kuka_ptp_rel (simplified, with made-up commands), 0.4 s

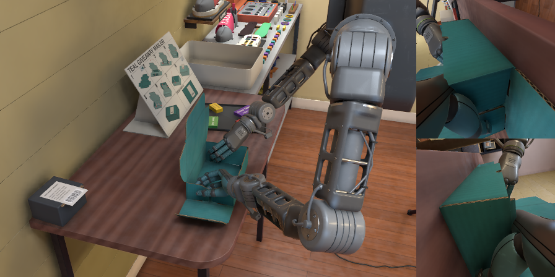R joints 19 48 -72 96 58 5 -70, 441 -107 865, 72 16 -68, -4 98 20, 22, tips 12 26 124, 21 63 124, 4 63 124, -12 60 121. L joints -2 38 -54 102 -59 -21 12, 425 102 875, 88 15 -45, -14 99 5, 0, tips 10 -40 124, 19 -52 125, 4 -53 124, -13 -52 122. Torso joints 611. Base. Camera 71 1099 1741, 26 -80 -54, -95 -30 -2

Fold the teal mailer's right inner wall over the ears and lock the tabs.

R: PTP_REL {A1 -2.44, A2 -0.72, A3 2.84, A4 0.94, A5 2.30, A6 -0.70, A7 -5.35}
R: GRIP(26.6)
R: SET_thumb({thumb_x -3.6, thumb_y -13.7, thumb_z 2.1})
R: SET_index({index_x 0.0, index_y 4.3, index_z 0.6})
R: SET_middle({middle_x 0.5, middle_y 3.5, middle_z 0.8})
R: SET_ring({ring_x 0.0, ring_y 3.9, ring_z 0.6})
L: PTP_REL {A1 -0.03, A2 0.12, A3 -0.02, A4 0.13, A5 0.09, A6 -0.06, A7 -0.05}
